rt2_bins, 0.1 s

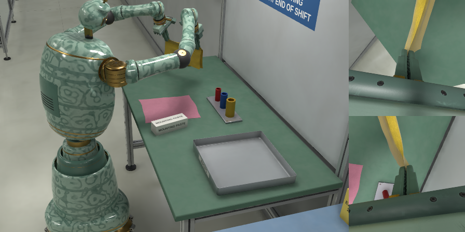R 694 -161 249, 41 8 -91, 90 15 41, 2. L 654 50 249, 42 6 -91, -89 -16 -42, 2. Base. Camera -818 -1651 1048, 58 64 -50, 74 -67 0

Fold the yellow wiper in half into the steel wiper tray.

0 128 128 128 128 128 128 252 128 128 128 128 128 128 255 128 125 127
